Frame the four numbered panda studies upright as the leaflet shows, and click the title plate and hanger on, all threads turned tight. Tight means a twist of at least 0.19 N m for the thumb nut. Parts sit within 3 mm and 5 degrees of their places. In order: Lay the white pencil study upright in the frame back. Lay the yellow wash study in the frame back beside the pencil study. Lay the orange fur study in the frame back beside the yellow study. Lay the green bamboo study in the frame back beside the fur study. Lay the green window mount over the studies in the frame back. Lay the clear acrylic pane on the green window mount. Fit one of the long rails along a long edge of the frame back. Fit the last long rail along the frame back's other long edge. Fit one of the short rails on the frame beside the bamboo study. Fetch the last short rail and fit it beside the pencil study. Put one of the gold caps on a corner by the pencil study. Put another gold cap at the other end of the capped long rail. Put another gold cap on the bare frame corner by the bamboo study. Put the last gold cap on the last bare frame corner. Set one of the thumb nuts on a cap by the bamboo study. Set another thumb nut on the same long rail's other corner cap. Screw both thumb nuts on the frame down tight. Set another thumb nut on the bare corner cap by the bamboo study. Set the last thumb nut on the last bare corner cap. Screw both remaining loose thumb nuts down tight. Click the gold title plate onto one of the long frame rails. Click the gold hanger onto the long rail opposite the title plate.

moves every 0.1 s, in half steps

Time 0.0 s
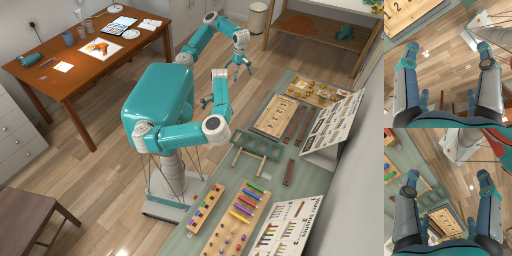C550 R522737478500600500528500596126t500427623i572500623m500572623r428500623e515690405 L555732546500600500471500404126t500573623i573500623m500427623r427500623e522692610

R498498500 L498498500
B500500503
B499500510
B497500520
B496500531
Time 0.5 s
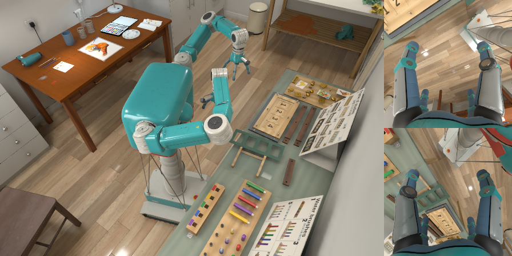C550 R521738480500600500524500597126t500427623i572500623m500572623r428500623e516690407 L552732549500600500475500403126t500573623i573500623m500427623r427500623e518692612

R494496504 L494496504 B495501540
B494503548
B494504557
B493505564
L498498502 B491507571
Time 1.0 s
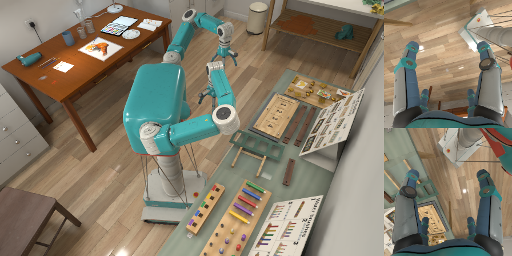C550 R518737491500600500508500600126t500427623i572500623m500572623r428500623e525690418 L536732564500600500491500400126t500573623i573500623m500427623r427500623e492692620

B490508579
R498498502 B491510588
L496496502 B492512593
R502498502 B492514596
B492516595
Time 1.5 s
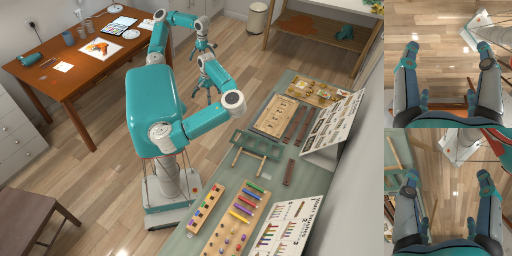C550 R509738507500600500481500598126t500427623i572500623m500572623r428500623e535690439 L506732583500600500518500402126t500573623i573500623m500427623r427500623e448692625

B492518592
B492520590
B493523588
L500498500 B493525581
B493527570
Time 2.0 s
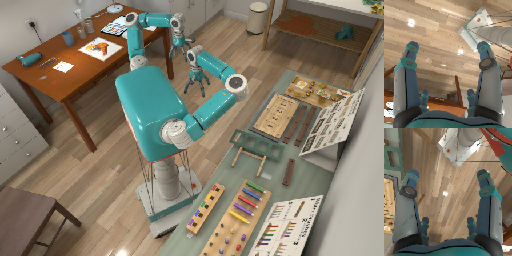C550 R496737522500600500453500588126t500427623i572500623m500572623r428500623e541690463 L471732593500600500546500411126t500573623i573500623m500427623r427500623e406692617

B493529564
B494531556
L500498500 B495533545
L502498500 B495534533
B496536520
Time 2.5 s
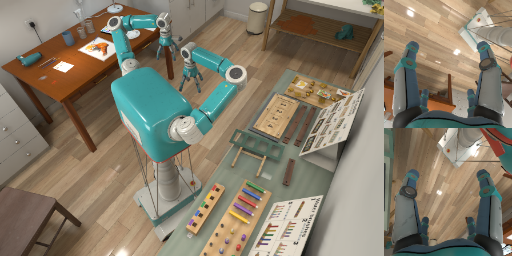C550 R488738529500600500439500579126t500427623i572500623m500572623r428500623e542690479 L453732596500600500560500420126t500573623i573500623m500427623r427500623e383692608

L502498498
R498498498 B499537500
B504538494
B512538488
R502498502 L504498502 B519538481
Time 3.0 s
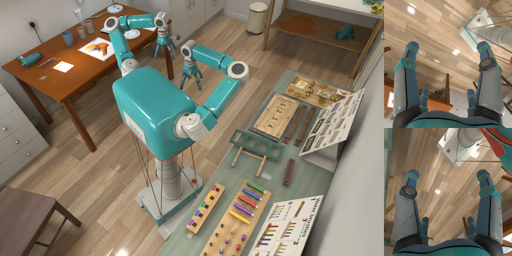C550 R489737533500600500435500576126t500427623i572500623m500572623r428500623e545690487 L450732598501600500564500423126t500573623i573500623m500427623r427500623e379692607

B524538480
B531537479
B537536478
B542535478
B548534478
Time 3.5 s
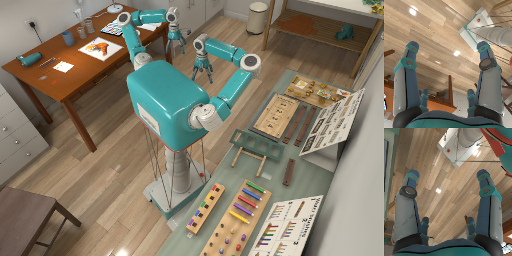C550 R506737548500600500435500576126t500427623i572500623m500572623r428500623e561690500 L468731613500600500564500423126t500573623i573500623m500427623r427500623e395692619

B553533478
B556532478
L498498498 B561531477
B564530477
B567529477
